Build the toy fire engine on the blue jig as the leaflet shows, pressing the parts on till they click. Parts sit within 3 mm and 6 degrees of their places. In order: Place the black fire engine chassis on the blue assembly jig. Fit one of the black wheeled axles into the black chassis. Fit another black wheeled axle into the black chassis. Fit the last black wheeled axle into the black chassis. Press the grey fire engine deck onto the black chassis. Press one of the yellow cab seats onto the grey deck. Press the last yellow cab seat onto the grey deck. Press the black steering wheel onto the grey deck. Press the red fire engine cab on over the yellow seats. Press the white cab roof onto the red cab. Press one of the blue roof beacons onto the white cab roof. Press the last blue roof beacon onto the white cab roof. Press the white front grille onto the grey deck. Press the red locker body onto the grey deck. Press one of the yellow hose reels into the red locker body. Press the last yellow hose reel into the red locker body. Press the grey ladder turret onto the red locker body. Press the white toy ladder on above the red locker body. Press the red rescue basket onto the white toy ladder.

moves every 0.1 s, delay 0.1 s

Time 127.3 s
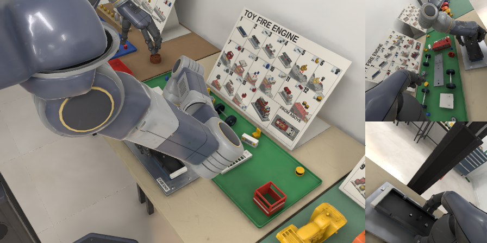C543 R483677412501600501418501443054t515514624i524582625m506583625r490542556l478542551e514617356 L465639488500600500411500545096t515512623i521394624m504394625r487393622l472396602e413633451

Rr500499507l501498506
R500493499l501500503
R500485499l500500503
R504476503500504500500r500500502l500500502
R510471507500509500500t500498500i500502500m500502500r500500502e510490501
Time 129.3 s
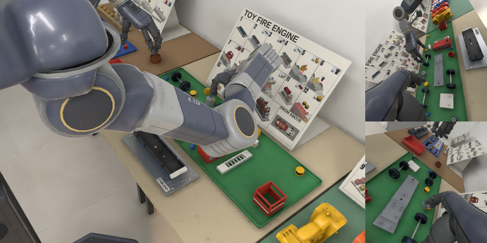C543 R535667451499600499450500586094t515493624i524601626m506601625r490540566l479539560e519609361 L465639488500600500411500545096t515512623i521394624m504394625r487393622l472396602e413633451

hold
hold
R499499498500500499500
hold
hold
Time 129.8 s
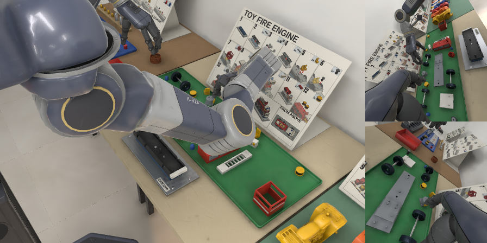C543 R536669452500600500452500588094t515493624i524601626m506601625r490540566l479539560e519609361 L465639488500600500411500545096t515512623i521394624m504394625r487393622l472396602e413633451

R499507499
R499515499
R499518498
R499516498t500504500i500497500m500496500
R500513499t500505500i500496500m500495500
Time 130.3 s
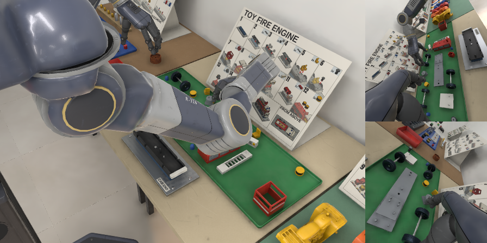C543 R536675452500600500452501588094t515493624i524601626m506601625r490540566l479539560e517610363 L465639488500600500411500545096t515512623i521394624m504394625r487393622l472396602e413633451

R500509499
R499504499t500503500i500497500m500497500
Rt500503500i500499500
Rt500507501i500497500m500496500r500500498l500501498
Rt500504500i500495500m500495500r500500501l500501500
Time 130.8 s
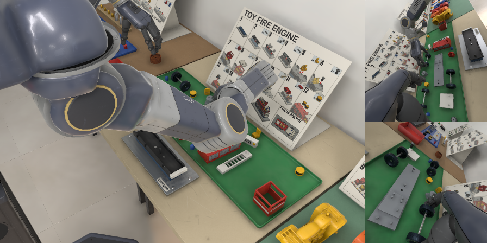C543 R536679452501600500452501588082t515499625i524596626m506596625r490540566l479539560e516611364 L465639488500600500411500545096t515512623i521394624m504394625r487393622l472396602e413633451

Rt500509500i500490500m500489500r500500501
Rt500499500i500502500m500499500r500500501l500500501
Rt500506501i500502500m500499500r500500499l500500499
Rt500512501i499500500m500499499r500500497l500500497
Rt500514501i499495501m500495500
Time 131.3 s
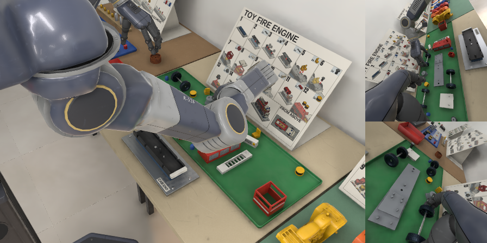C543 R536679452501600500452501588078t515501625i524594626m506593625r490540566l479540559e516611364 L465639488500600500411500545096t515512623i521394624m504394625r487393622l472396602e413633451

Rr500500497l501500497
Rt500511500i500494501m500492500r500500497
Rl501501498
Rr500500497l500500498
R500499498l500500498
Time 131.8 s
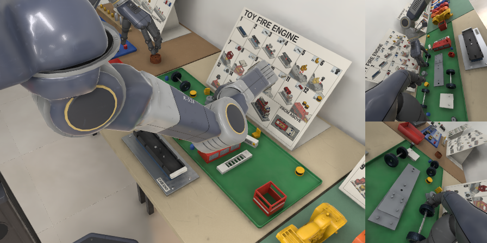C543 R536679452501600500452501588076t515503625i524594626m506593625r490540561l479540555e516611364 L465639488500600500411500545096t515512623i521394624m504394625r487393622l472396602e413633451

Rr500500497l500500498
R499499498
Rr500501498l500501498
hold
R499494499
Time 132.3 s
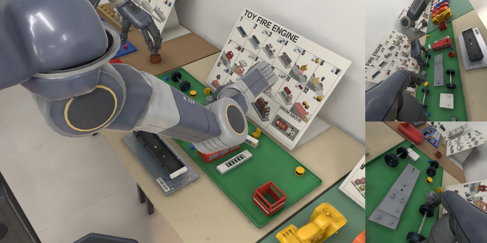C543 R536679452501600500452501588076t515503625i524593626m506593625r491541558l479541552e516611364 L465639488500600500411500545096t515512623i521394624m504394625r487393622l472396602e413633451

R499484499r499501499l500501499
R498473496500502501500e509497487
R494464491500505501500e510500477
R488468483500511500500r500501499e505510466
R481481474500518500500e496520457
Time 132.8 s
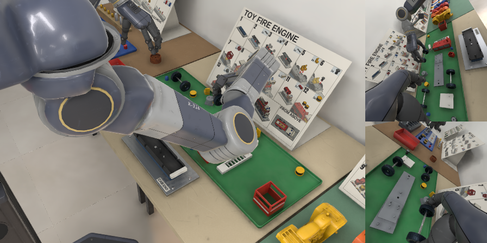C543 R534665448500600500460500592076t515503625i524593626m506593625r490542556l478542551e520612353 L465639488500600500411500545096t515512623i521394624m504394625r487393622l472396602e413633451

R475490469500522500500
R471494465500526500500
R467498461500530501500
R465499459500532501500
R466499459499532500500
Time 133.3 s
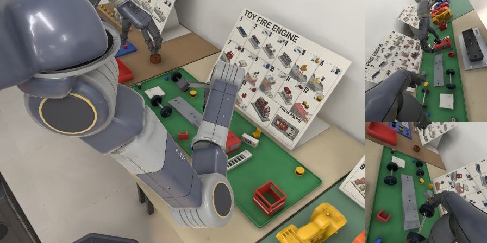C543 R518663428500600500511500599076t515503625i524593626m506593625r490542556l478542551e501631329 L465639488500600500411500545096t515512623i521394624m504394625r487393622l472396602e413633451

R473499467499526500500e439524484
R481499477499517500500e458512491
R487501482498512500500e468507494
R488502484498511500500e473504494
R488500485499512500500e489500487
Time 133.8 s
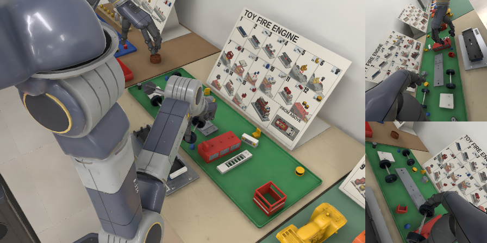C543 R508662417500600500542500591076t515503625i524593626m506593625r490542556l478542551e477638324 L465639488500600500411500545096t515512623i521394624m504394625r487393622l472396602e413633451

R484499480499514500500e512493475
R478500472499519500500
R474501468500523501500
R474502468500524501500e525487480
R476504472500521501500e526488490
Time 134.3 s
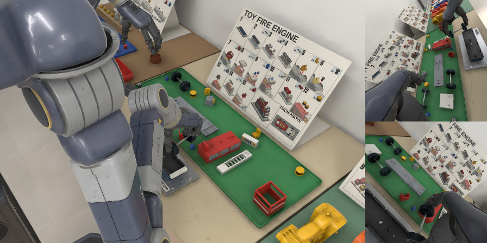C543 R497662402500600500574500567076t515503625i524593626m506593625r490542556l478542551e486632308 L465639488500600500411500545096t515512623i521394624m504394625r487393622l472396602e413633451

R484510482499514501500e523491497
R492515492499506501500e518493501
R497511498499502500500e510497502
hold
hold
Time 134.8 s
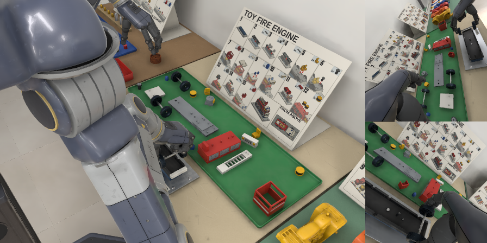C543 R493667397500600500583500556076t515503625i524593626m506593625r490542556l478542551e494629307 L466639488500600500411500545096t515512623i521394624m504394625r487393622l472396602e413633451

hold
R499500499
hold
R499501500500499500500
R499502501e506498502
R499504501e510497503
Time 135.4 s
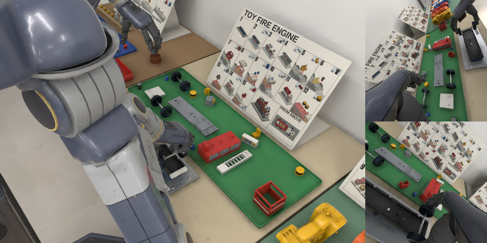C543 R493667397500600499582501557076t515503625i524593626m506593625r490542556l478542551e494629307 L465639488500600500411500545096t515512623i521394624m504394625r487393622l472396602e413633451

R499505500e509497502
R499505500
R499505499
R499505499
R500505499
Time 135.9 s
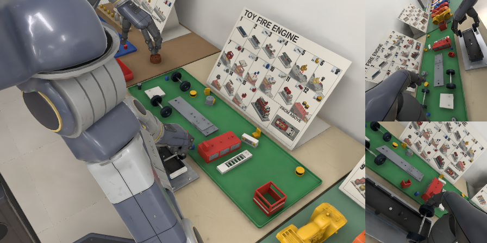C543 R492670397500600499582501557076t515503625i524593626m506593625r490542556l478542551e497628308 L465639488500600500411500545096t515512623i521394624m504394625r487393622l472396602e413633451

R500505499
R499505499
R499505499
R499505499
R499505499
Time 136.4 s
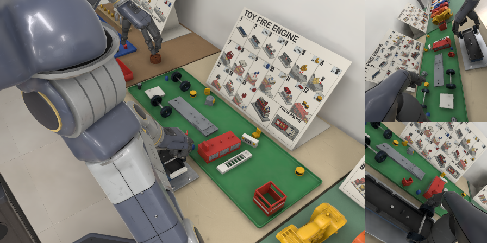C543 R492673397500600499582501557076t515503625i524593626m506593625r490542556l478542551e497627308 L465639488500600500411500545096t515512623i521394624m504394625r487393622l472396602e413633451

R500505500
R500504500
R499504499
hold
R499499499
